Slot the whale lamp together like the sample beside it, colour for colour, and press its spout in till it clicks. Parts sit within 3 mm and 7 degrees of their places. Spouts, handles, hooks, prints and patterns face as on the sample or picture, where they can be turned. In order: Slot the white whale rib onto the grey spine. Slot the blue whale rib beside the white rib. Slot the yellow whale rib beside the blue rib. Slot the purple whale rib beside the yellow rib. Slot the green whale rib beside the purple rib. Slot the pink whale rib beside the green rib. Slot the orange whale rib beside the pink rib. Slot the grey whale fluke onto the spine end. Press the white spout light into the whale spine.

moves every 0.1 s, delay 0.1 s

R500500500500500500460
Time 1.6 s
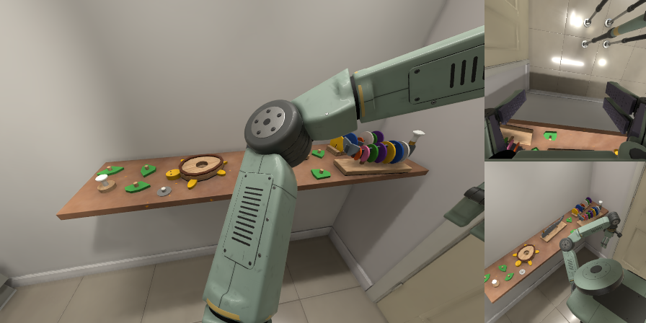C534 R591548287500600500405500469120e517529315 E482534

R498500504500498500460
R495501510501494499460
R489501521501488498460
R482502533502481496460
R478503543502476495460
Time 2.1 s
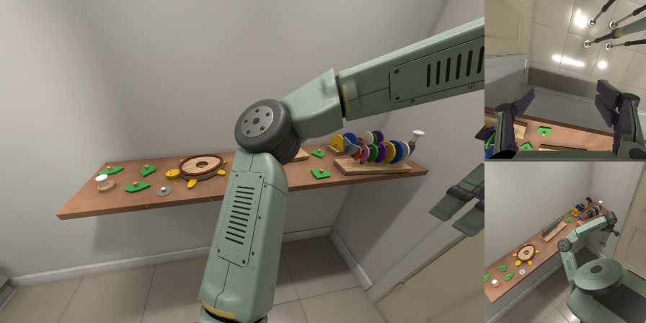C534 R588548293502600501410502457095e512529316 E482534

R475503548502473495460
R475503549502472495460
R474503549503472495460
R472503549503471495460
R471503547503471495463
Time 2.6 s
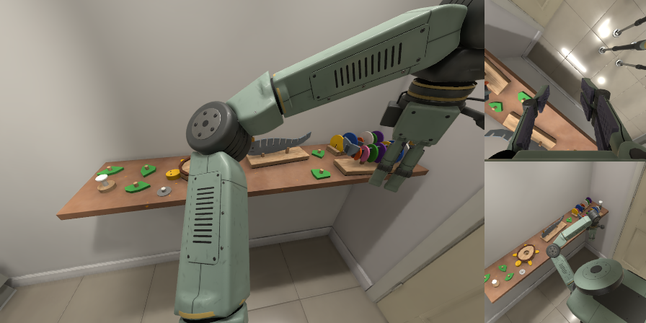C534 R576550317509599508438512422054e490531319 E482534

R469503546503471495500
R467503545503470495500
R465503542503470495500
R463503541503470495500
R461503538503470495500e471503491
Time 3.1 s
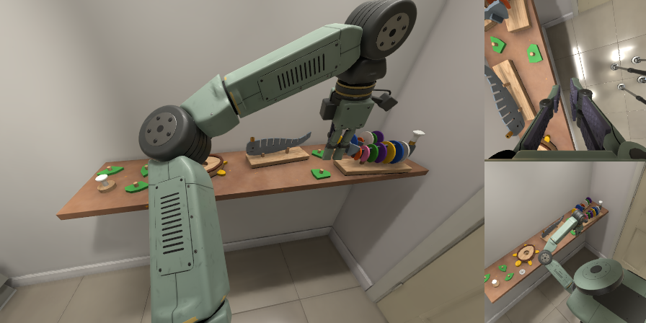C534 R556552343511597519496520402017e472532316 E482534

R458503536503470495500e472503490
R456503534503470495500e473502488
R454502532503469495500
R452502529503469495500
R452502526503470496500e477508491
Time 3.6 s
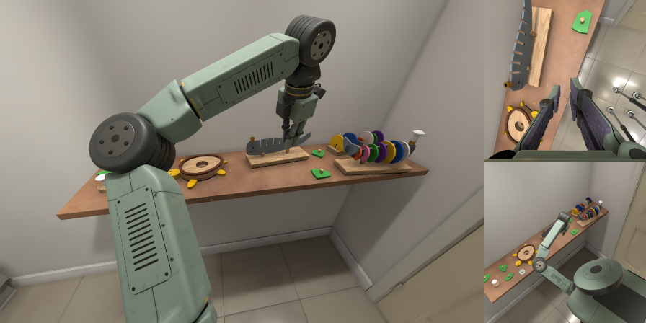C534 R533553362507595529551522417017e456533310 E482534

R450503524503470496500e478514495
R449504523503470495500e478510491
R447503520503470495500e478504485
R448502516503472496500e480501484
R447502515503473497500
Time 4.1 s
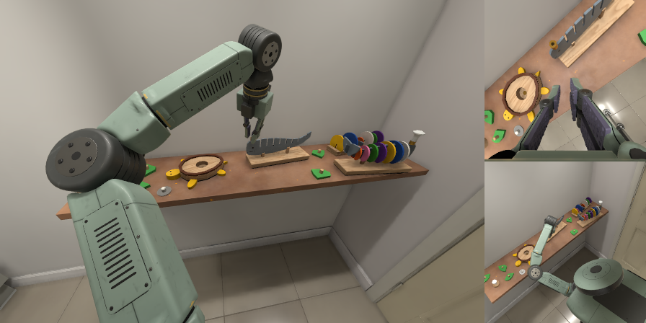C534 R506554374497594535589518458017e444537304 E482534

R445503515504472497500
R447503514504472496500
R447502513504472496500
R445502514504472496500
R446502514505472497500
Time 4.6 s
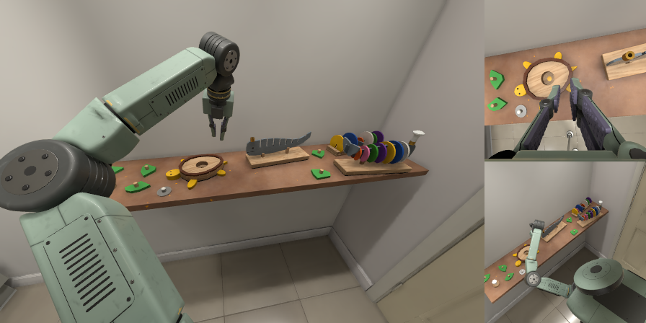C534 R477556382485592537599512509017e435538296 E482534

R446503514505472497500
R447502514505472497500
R447502513505473497500e497504499
R451502512505475498500
R461502510504480499500
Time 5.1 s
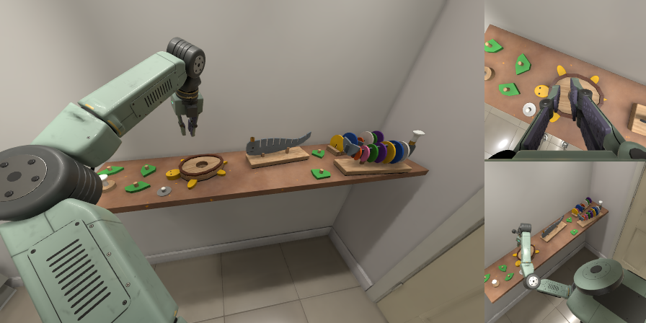C534 R448557389473590534582503557017e432538293 E482534

R474501507503486500500
R487500504502493500500
R496500502
hold
hold
hold
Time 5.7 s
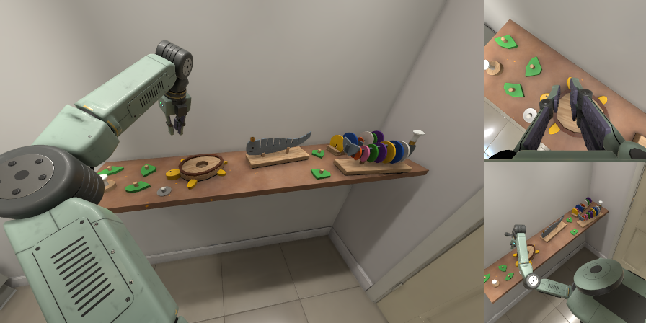C534 R438558392468589532571500571017e432539293 E482534

B500498499
B499494497
B499489494
B498483491
B498477488
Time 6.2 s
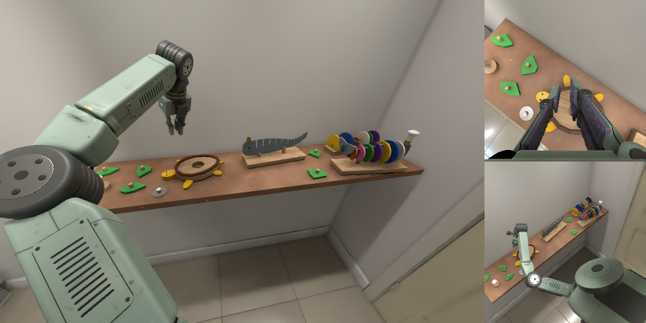C534 R438558392468589532571500571017e431539293 E482534

B497472485
B497467483
B496464482
B496462480
B495460479
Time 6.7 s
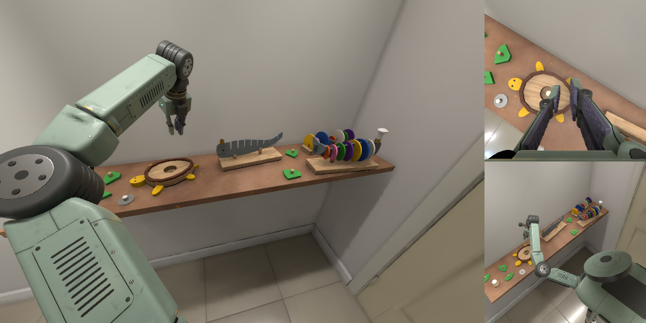C534 R438558392468589532571500571017e429539292 E482534

B495458478
B495457477
B495458477
B495460479
B496461480
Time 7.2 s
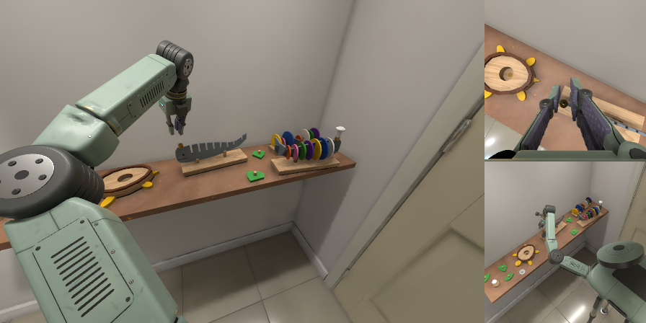C534 R438558392468589532571500571017e429539292 E482534

B496463481
B497467482
B497473485
B498477488
B498482491
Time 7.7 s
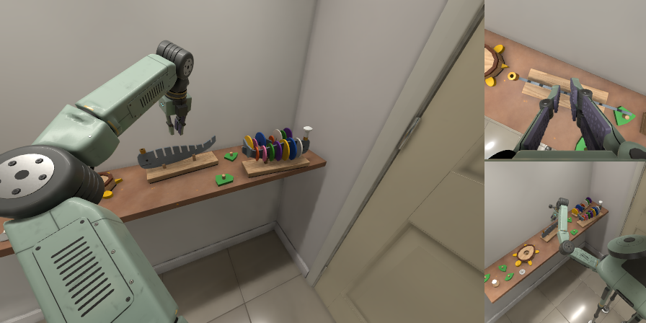C534 R438558392468589532571500571017e430539293 E482534

B499487493
B499494496
B500497498
B503494495
R500500500 B507486489
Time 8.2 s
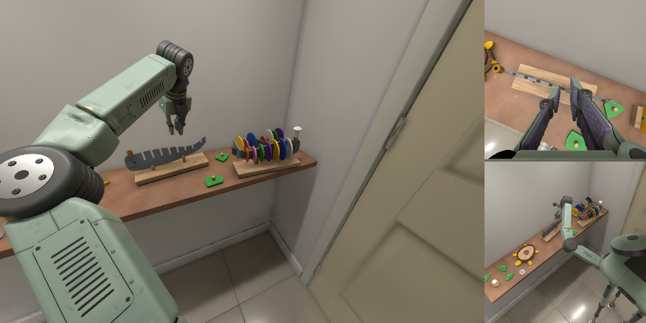C534 R438558392468589532571500571017e432539293 E482534

B510479482
B513472477
B515467474
B516463470
B517460467
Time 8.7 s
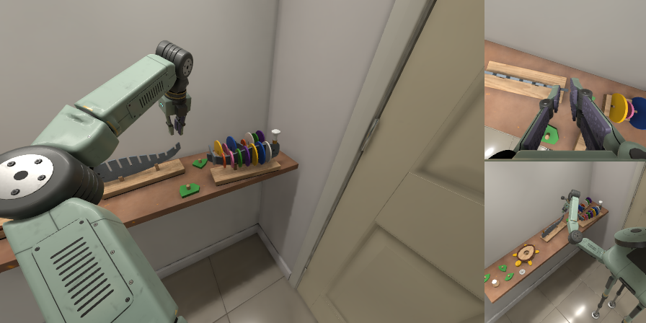C534 R438558392468589532571500571017e429539291 E482534

B518459465
B518459467
B518460467
B517463469
B515467472
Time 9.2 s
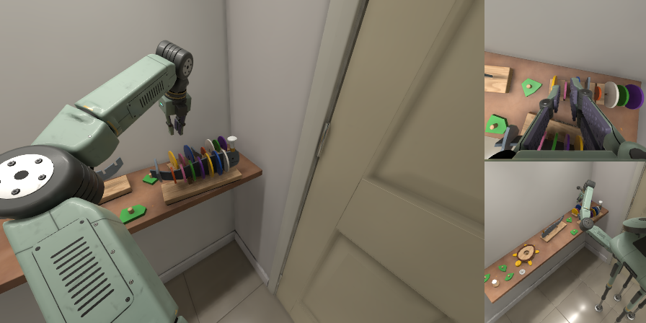C534 R438558392468589532571500571017e429539290 E482534

B512472477
B510478482
B507484487
B504492493
hold
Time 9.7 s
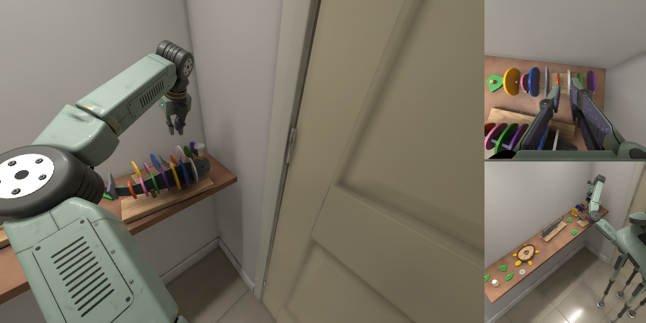C534 R438558392468589532571500571017e431539292 E482534

hold
hold
hold
hold
hold
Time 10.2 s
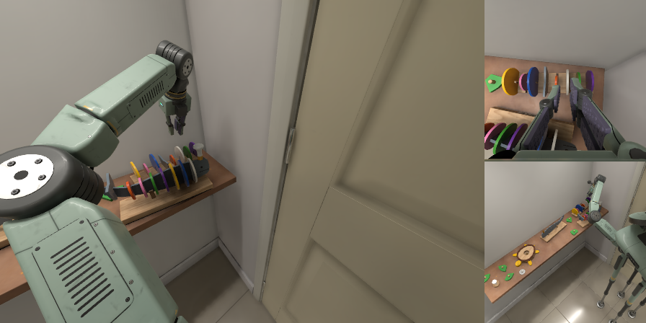C534 R438558392468589532571500571017e432539293 E482534

E502500
E518498
E546494
E581489
E611485
E628483
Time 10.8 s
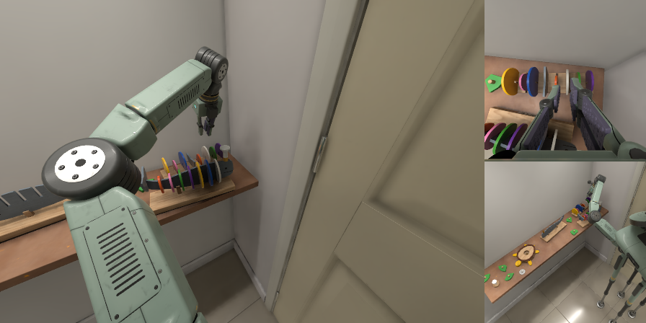C532 R474558401475589538584500554017e447539306 E494532

E628484
E612486
E581490
hold
hold
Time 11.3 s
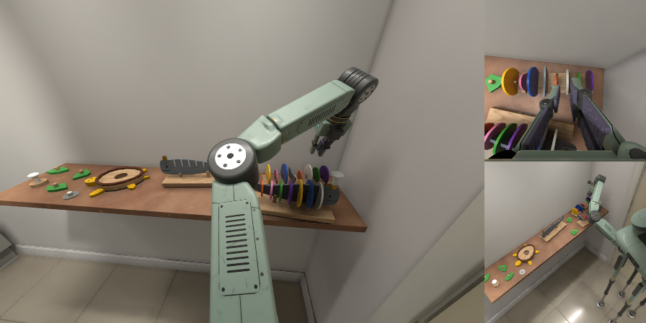C528 R575560386501589545600500498017e500541322 E528528

hold
hold
hold
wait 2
R501506502
R502513505
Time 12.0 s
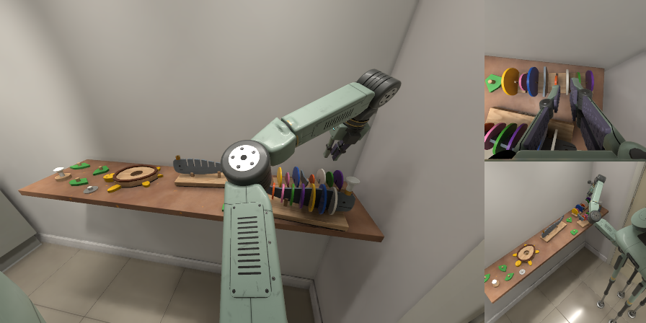C528 R581560383503589545600500494017e503541322 E530528

R503523509
R504529512
R503527511
R502518507
R501508503
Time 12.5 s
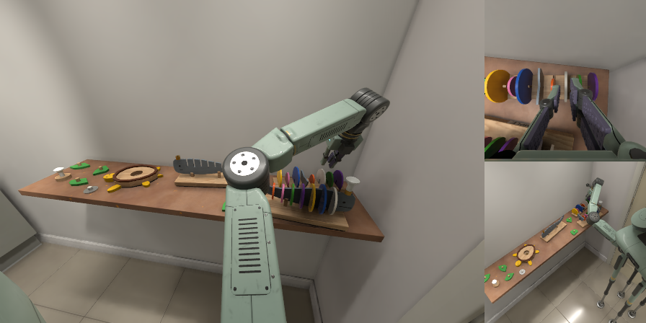C528 R583572387502589545600500494017e503547324 E530528

hold
hold
hold
R500506499
R500513499
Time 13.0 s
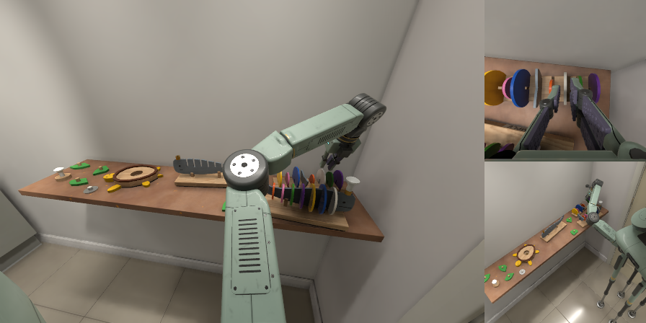C528 R583574388503589545600500494017e503548325 E530528

R500518500500501501500
R500518501
R500511500500500500500
hold
hold
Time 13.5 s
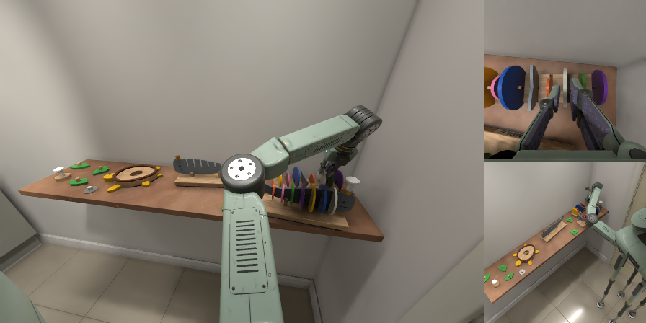C528 R583581388502589545600501494017e501551326 E530528

R500499500500500500484
hold
R500500500
hold
hold
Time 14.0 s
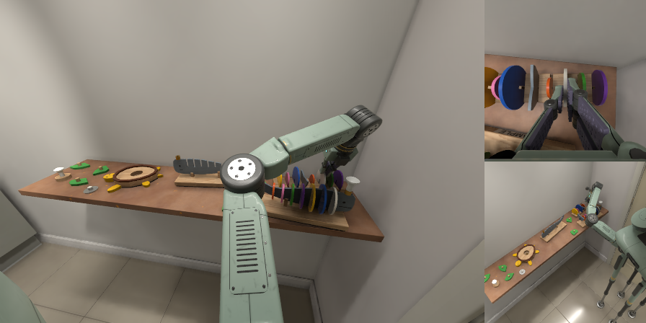C528 R583581388502589545600501494006e501551326 E530528

hold
hold
hold
hold
hold
R500492500
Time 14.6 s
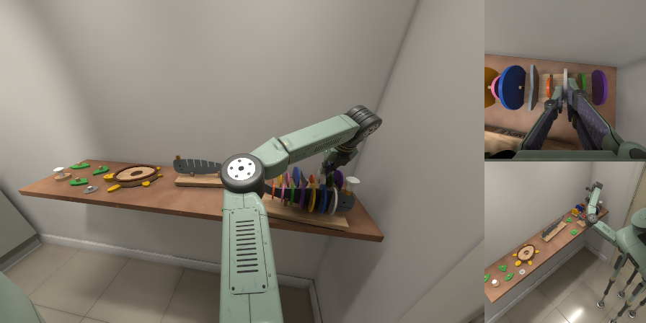C528 R583581388502589545600501494005e501551326 E530528

R500482500
R498467500
R494458501
R480457502
R465464503
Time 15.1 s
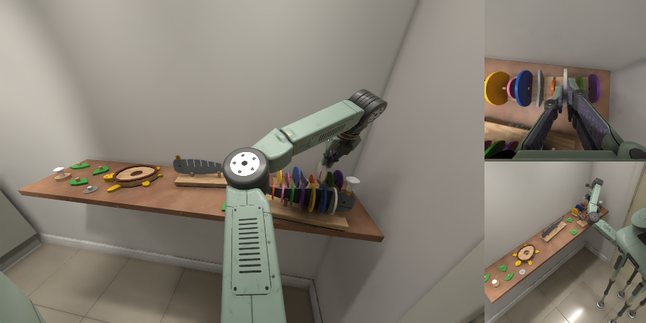C528 R582569388502589545600501494005e504545324 E530528

R453473504
R450479504
R448482505
R447482505
R448484505e470500490
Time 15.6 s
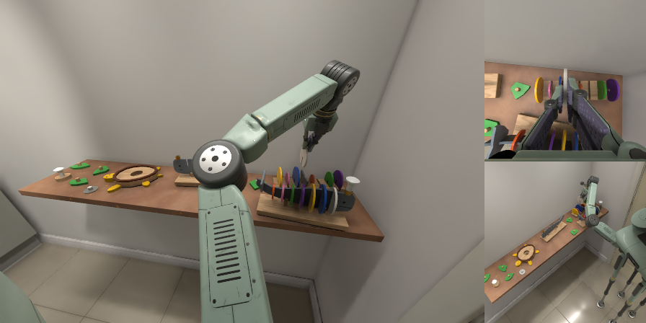C528 R558554390503589546600500494005e488540318 E530528

R447486505e471502490
R446489505
R446492505
R446496505
R445499506
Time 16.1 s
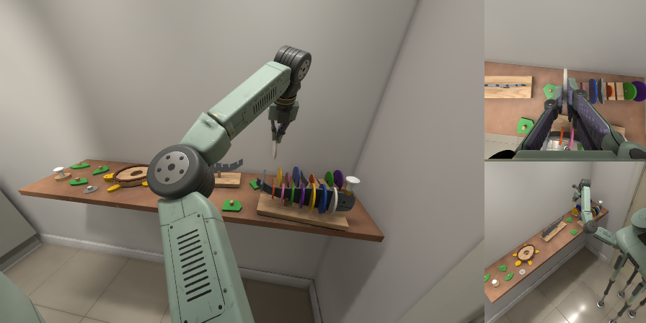C528 R529547393503589546600500494005e472540312 E530528

R444502506500500500500
R445503505
R445504505
R445504505
R446504505
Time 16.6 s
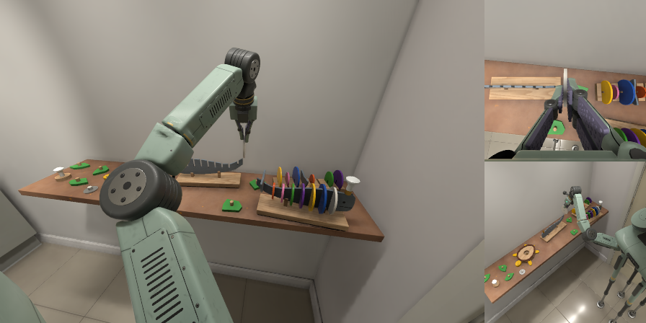C528 R500548396503589545600500493005e458544305 E530528

R446503505
R444503505
R443504505
R444505505
R446504505
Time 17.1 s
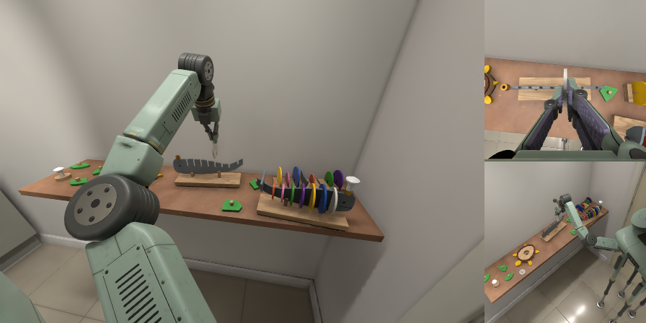C528 R470550398503589545600500493005e449547299 E530528

R446504505
R451503504
R462502503
R476501503
R489500502
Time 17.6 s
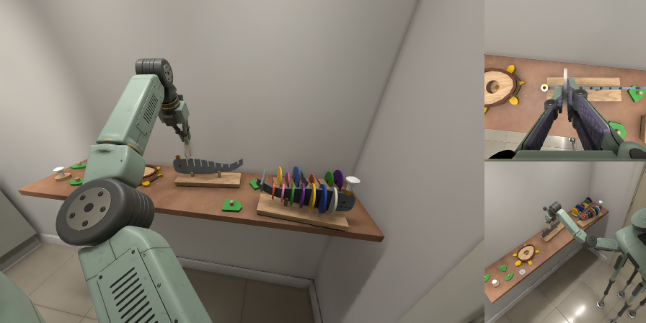C528 R444552400504589545600499493005e448548298 E530528

hold
hold
hold
R500505500
R500510500
